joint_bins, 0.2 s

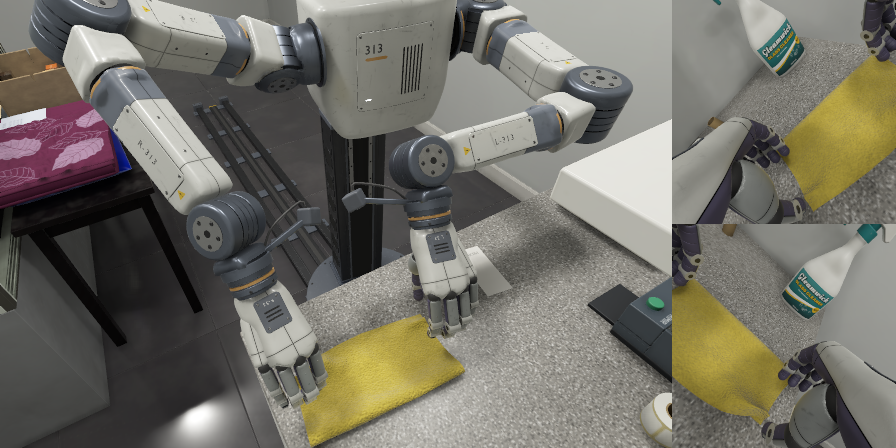R joints -41 129 15 106 85 -19 38, 568 -341 928, 1 0 -100, 97 24 1, 52, tips 15 13 125, 21 80 126, 4 80 125, -13 81 121, -27 83 110. L joints 84 0 -90 87 47 -85 83, 551 -137 928, 1 0 -100, -99 10 -1, 51, tips 15 -14 124, 21 -80 125, 4 -80 126, -12 -81 122, -27 -82 110. Torso joints 656. Base. Camera 852 -360 1443, -71 21 -68, 33 94 -5

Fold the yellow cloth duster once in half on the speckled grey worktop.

152 118 123 136 148 112 104 137 128 128 128 128 128 128 128 128 128 128 128 128 128 128 128 136 131 136 141 135 115 130 137 128 128 128 128 128 128 128 128 128 128 128 128 128 128 128 128 128 128 128
